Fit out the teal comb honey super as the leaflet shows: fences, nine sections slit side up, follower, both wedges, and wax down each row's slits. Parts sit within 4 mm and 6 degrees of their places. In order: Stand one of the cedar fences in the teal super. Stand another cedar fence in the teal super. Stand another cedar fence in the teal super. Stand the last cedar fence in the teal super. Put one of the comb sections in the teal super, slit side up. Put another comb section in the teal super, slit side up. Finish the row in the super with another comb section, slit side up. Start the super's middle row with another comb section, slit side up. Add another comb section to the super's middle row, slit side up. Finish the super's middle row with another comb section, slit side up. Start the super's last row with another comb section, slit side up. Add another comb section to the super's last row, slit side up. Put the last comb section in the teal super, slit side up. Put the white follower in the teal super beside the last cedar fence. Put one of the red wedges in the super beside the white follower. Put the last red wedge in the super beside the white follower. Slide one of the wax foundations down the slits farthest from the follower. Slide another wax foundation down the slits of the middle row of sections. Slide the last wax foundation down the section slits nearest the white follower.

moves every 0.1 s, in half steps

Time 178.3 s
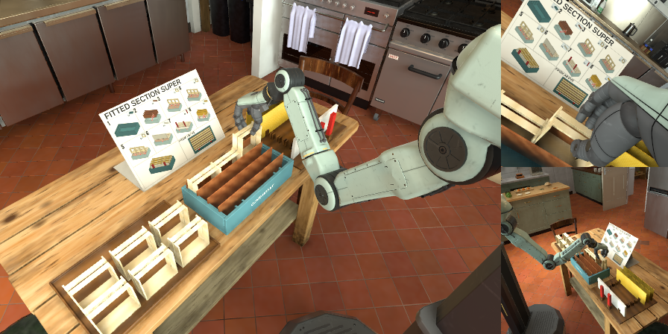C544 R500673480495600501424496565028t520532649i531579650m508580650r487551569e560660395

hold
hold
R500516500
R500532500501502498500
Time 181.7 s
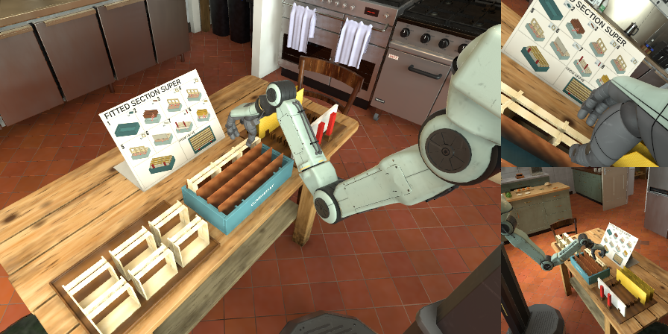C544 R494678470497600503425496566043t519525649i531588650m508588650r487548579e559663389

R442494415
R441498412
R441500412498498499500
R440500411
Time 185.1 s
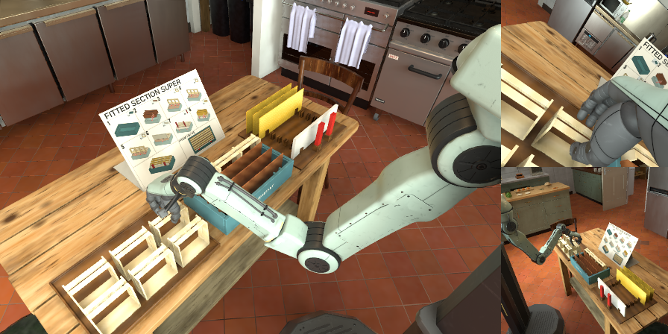C544 R443687396498600502424497564035t519529649i531584650m508584650r487548579e544668356

Rt500505500i500496500m500495500
Rt500504500i500496500m500495500
Rt501500500i500501500m500499500
Rt501503499i499498500m500499499r500500499
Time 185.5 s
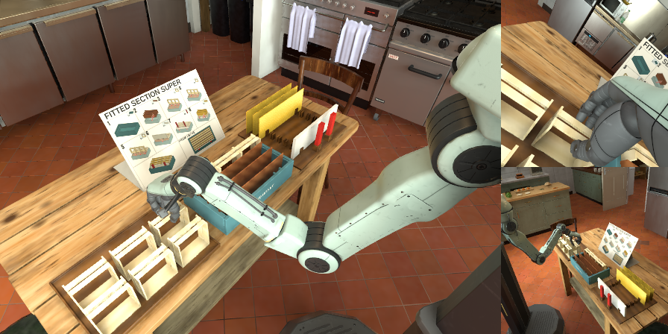C544 R443687396498600502424497564030t519531649i531581650m508581650r487548579e544668356

Rt501505499m500499499r500500496
Rt500507499i499496500m500497499
Rt500506499r500500496
Ri500496499m500496499r500500497
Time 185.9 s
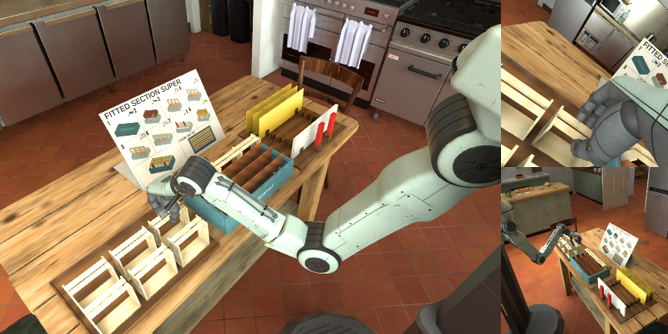C544 R443687396498600502424497564028t520533649i530580650m508580650r487548575e544668356

Rr500500497
Rr500501497
R500492500r500501497
R500478500
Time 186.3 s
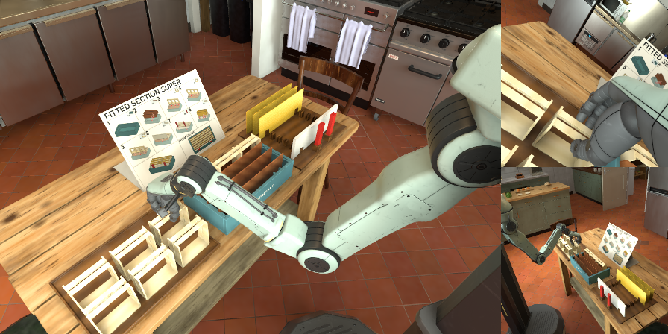C544 R443687396498600502424497564028t519532649i531579650m508580650r487549571e544668356

R500456500m500498499r500501498
R500434500
R505416503
R512406511502500501500
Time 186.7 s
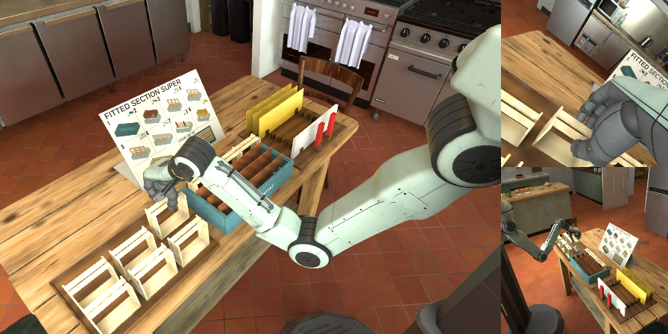C544 R443670396497600502424497564028t519532649i531580650m509580649r487550569e538665358

R529412526503500504500
R553432547504500504500
R569456562506502505500
R577480568506502505500
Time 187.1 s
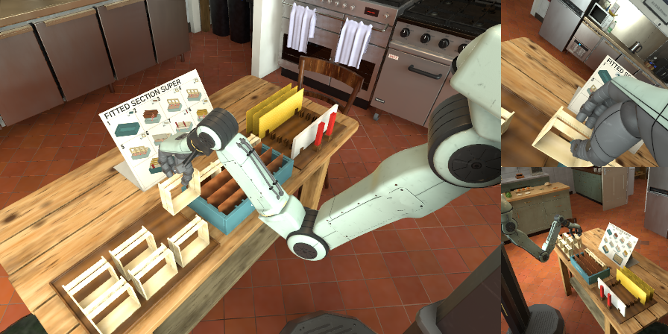C544 R455657407492600506424490565028t519532649i531579650m509580649r487550569e538665363

R580494572504500504500
R578500571506500505500
R573502568506500505500
R568504561503500504500
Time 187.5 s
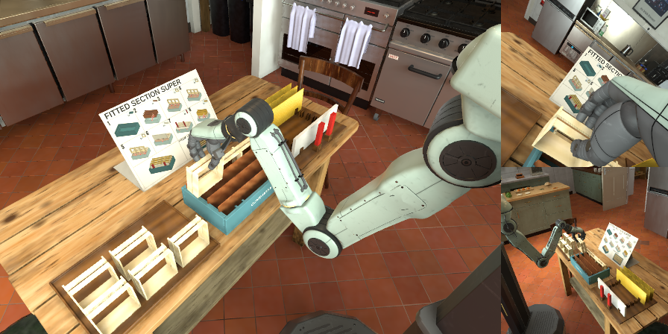C544 R470657421489599509425485564028t519532649i531579650m509580649r487550569e550669367

R554508548
R536514531502502501500
R516514517
hold
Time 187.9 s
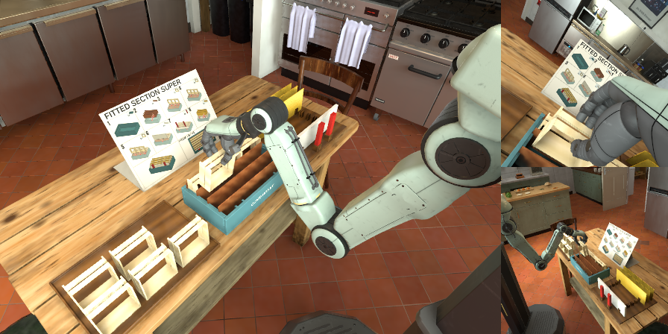C544 R478660428487599510425484564028t519532649i531579650m509580649r487550569e556670368

R500502500501500498500
hold
hold
R496504498499500502500
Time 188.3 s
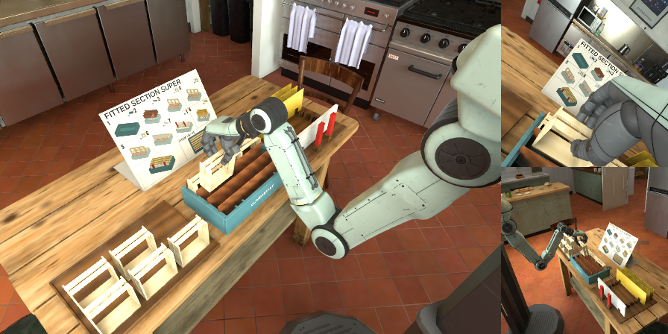C544 R478660428488599511425484564028t519532649i531579650m509580649r487550569e556670368

R495512497
R494514499
R495514502499500502500
R499512502
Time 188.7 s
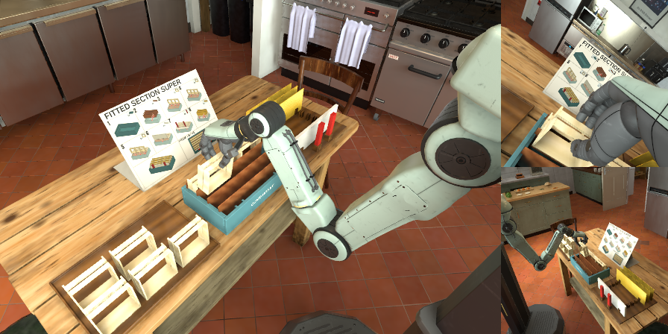C544 R477663428487599510425484564028t519532649i531579650m509580649r487550569e557671367

R502510501
R504506497
R504502496
R505500494
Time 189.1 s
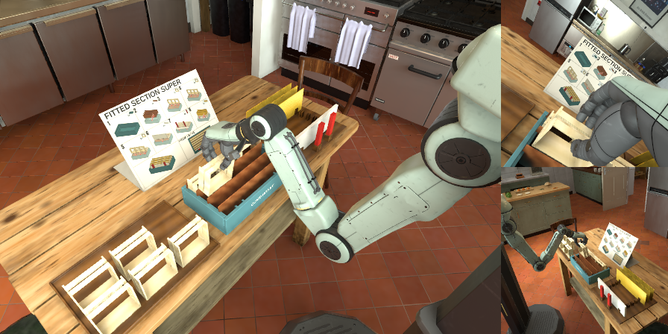C544 R477664428486599510425483564028t519532649i531579650m509580649r487550569e559671366

R504500496
R499504502496500496500
R495506506493500492500
R490506511493500492500
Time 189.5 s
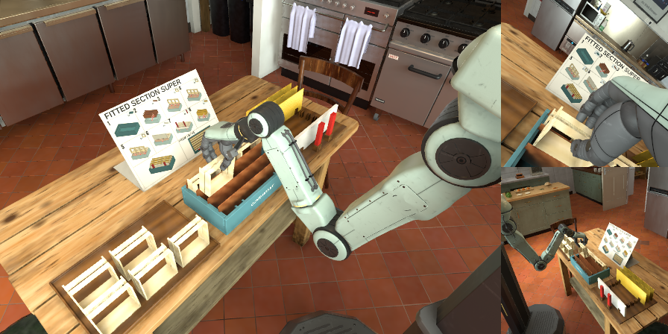C544 R477665428490599506425488565028t519532649i531579650m509580649r487550569e557671367

R489508508493500492500
R493504505496500494500t499506498m499498500r500501500
hold
hold
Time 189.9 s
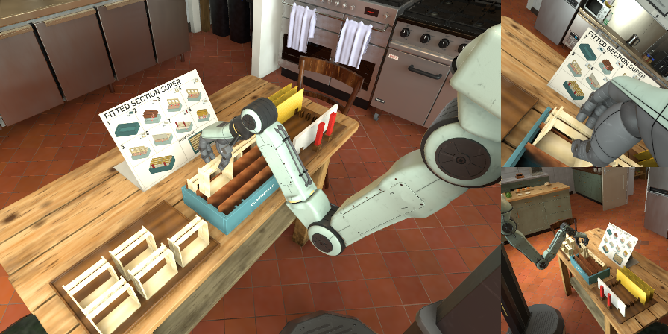C544 R476666429494600504425492565028t518532648i531580650m508580650r487551569e554669370

hold
R493508505496500496500
R487516509491500491500
R489522508
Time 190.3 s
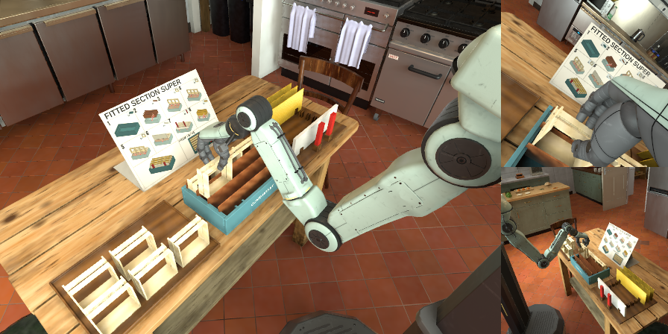C544 R474668430497600500424498565028t518532648i531579650m508580650r487551569e552668371

R496530503
R501540498
R500550496
R499548497
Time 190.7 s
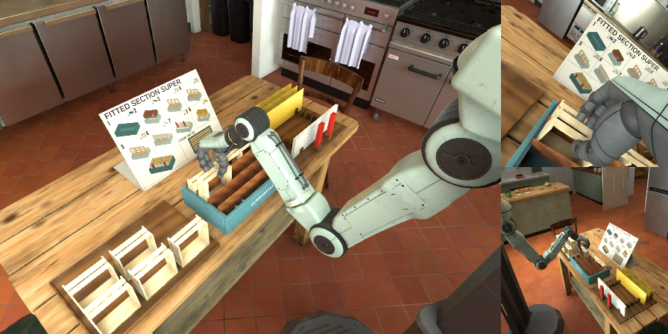C544 R474678430498600500424498565028t518532648i531580650m508580650r487551569e555670369

R499542497t501506499
R499534497
R501526498
R500516500
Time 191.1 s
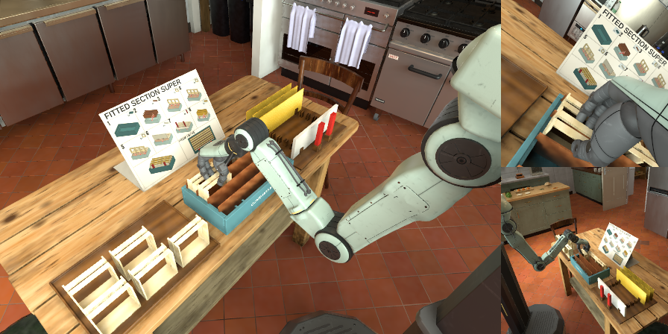C544 R474685429498600500424498565028t519532648i531580650m508580650r487551569e558671366

R500508500
hold
R500500500
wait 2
R501500498t501503500i500498500m500499500
Rt500501500i500499500m500499500
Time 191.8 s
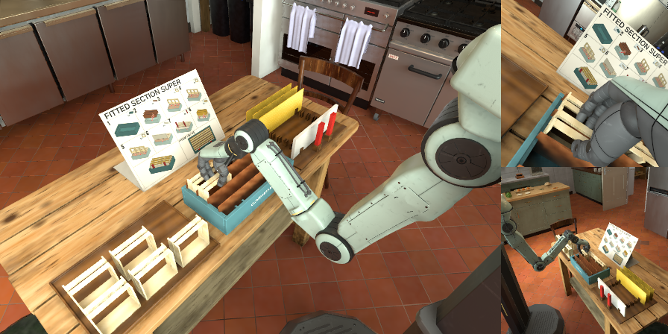C544 R474685430497600500424498565028t519532648i531580650m508580650r487551569e559672365

R503500499t500499500i500501500m500501500
hold
Rt500499500i500501500m500502500
Rt500499500i500502500
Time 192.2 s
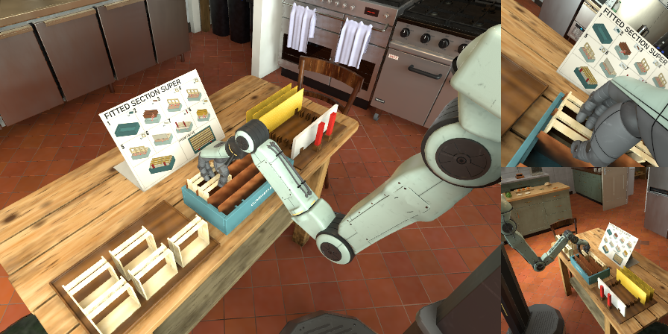C544 R474685429497600500424498565031t519531648i531581650m508582650r487551569e559672365

Rt500497500i500504500m500504500r500499502
R500498500t500499500i500501500m500501500
R498486499t501497500i500503500m500503500r500498505
R496474496t501496500i500504500m500504500r500499506
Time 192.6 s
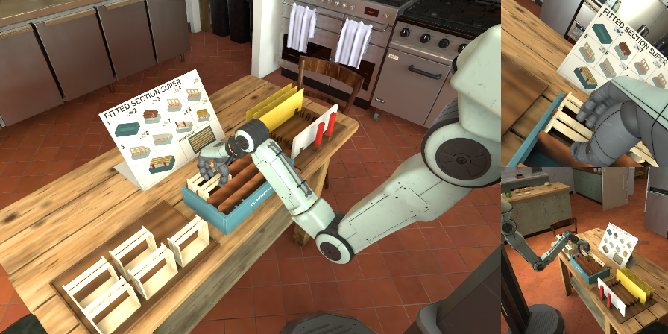C544 R474684429497600500424498565036t519529648i531583650m508584650r487550572e558671365

R481466479r500499506
R464466457t500497500r500499505
R446478439
R434490426
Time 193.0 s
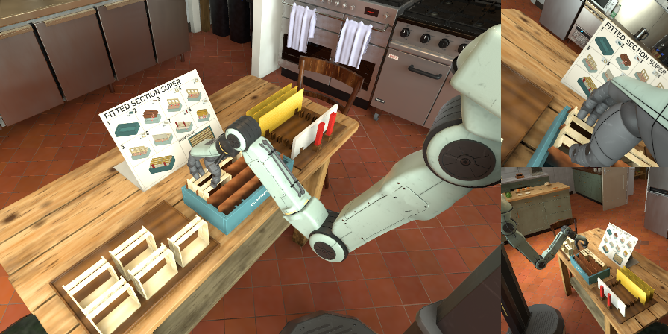C544 R467678421497600501424498566044t519525648i531587650m508588650r487548579e553670365

R430496422
R430500422
R430500422500498500500
R430498422
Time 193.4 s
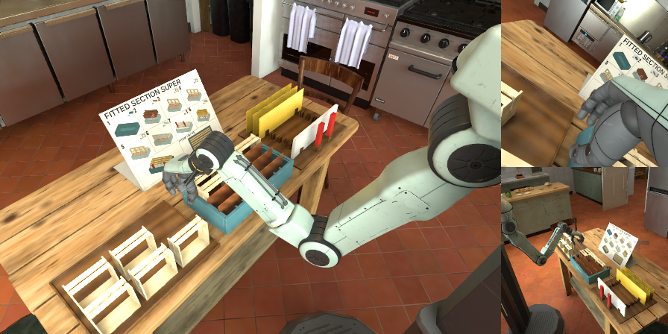C544 R451678404498600501424498565044t519525648i531587650m508588650r487548579e545668360

R430500422500500500500
R430500422
R430500422
R432500423502498501500
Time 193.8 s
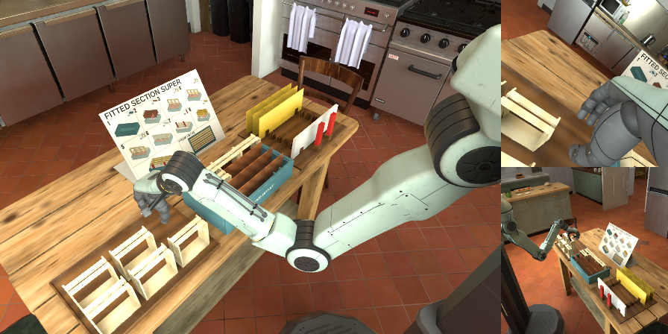C544 R436678386499600501424498565044t519525648i531587650m508588650r487548579e535664354

R437504430
R444506438
R462510456
R478514473
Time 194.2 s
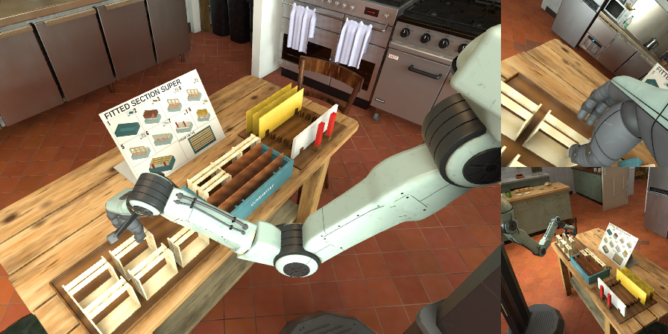C544 R424679373499600502424498565044t519525648i531587650m508588650r487548579e527660349

R490510488
hold
R500500500
hold
hold
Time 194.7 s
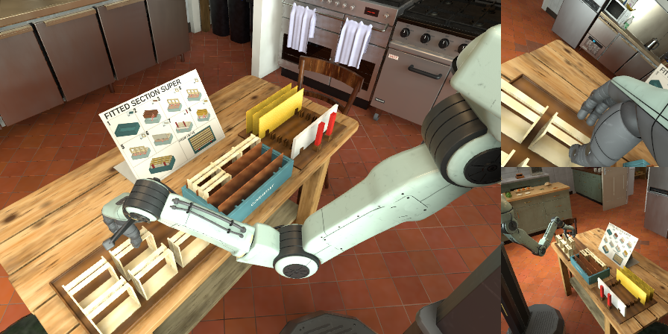C544 R422681371498600502424497565044t519525648i531587650m508588650r487548579e527660349

R502508501
R502520501
R500526500
R500524500
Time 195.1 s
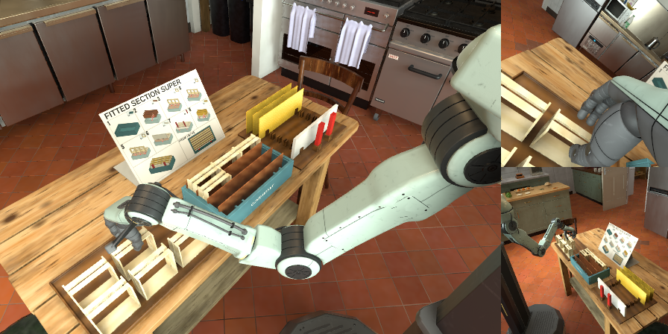C544 R422685371498600502424498565044t519525648i531587650m508588650r487548579e528661349

R500518500
R500512500
hold
hold
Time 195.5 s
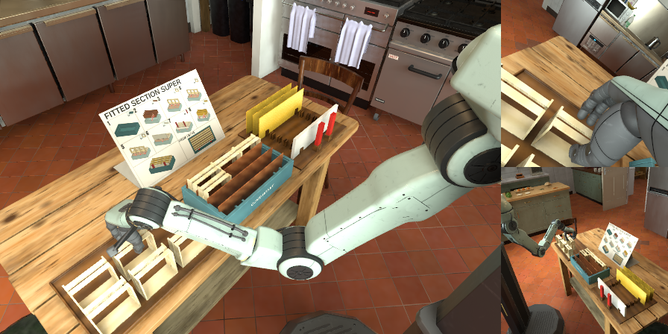C544 R422687371498600502424497565044t519525648i531587650m508588650r487548579e529661348

R500500500
hold
Rt500502500i500498500m500498500
Rt500505500i500495500m500494500
Ri500495500
Rt500504500i500495500m500494500
Rt500503500i500495500m500494500
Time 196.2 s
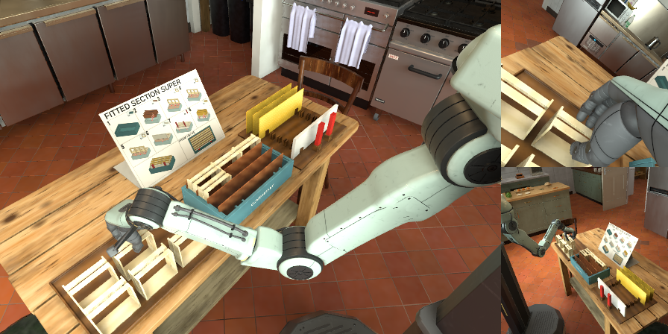C544 R422687371498600502424497565033t519529648i531582650m508582650r487548579e529661348

Rt500503500i500495500
Rt500504500i500497500
Rt500503500i500499500m500498499
Rt501506499i499498499m500497498r500500497
Rr500500496
